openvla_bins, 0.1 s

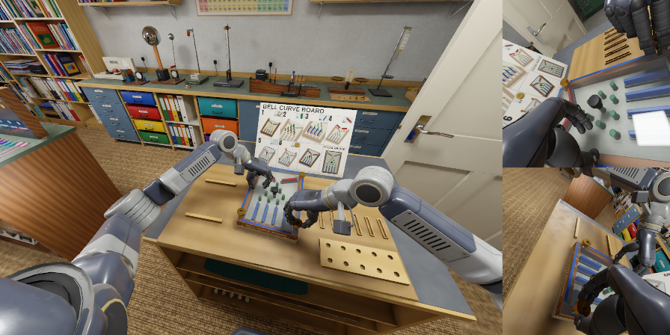R 142 165 524, 0 76 65, -86 -33 40, 20, tips 15 29 124, 23 63 125, 6 65 125, -11 43 56, -22 42 51. L 28 69 671, -1 76 65, -97 15 -19, 30, tips 15 -25 124, 23 -69 125, 6 -71 125, -10 -41 65, -21 -39 58. Base. Camera 563, 0 -76 -65

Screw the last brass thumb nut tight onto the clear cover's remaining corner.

128 128 128 128 128 128 14 128 128 128 128 128 128 128 128 128 128 128 128 128 128 128 128 128 128 128 128 128 88 128 128 128 128 128 128 128 128 128 128 128 128 128 128 128 128 128 128
